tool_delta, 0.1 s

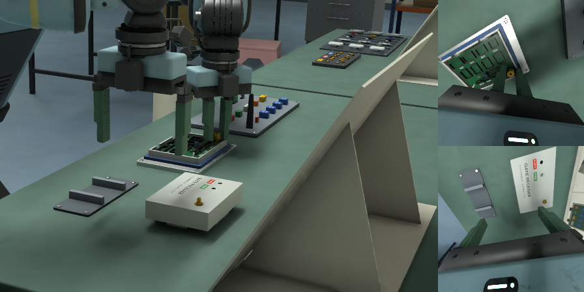R -92 298 959, 1 100 0, 92 -1 -38, 109. L 13 376 1268, 0 100 0, 87 0 49, 21. Base. Camera 412, 1 30 95, 100 -5 0

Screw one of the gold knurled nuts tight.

R500500500 L499501499500500445500 B500500500
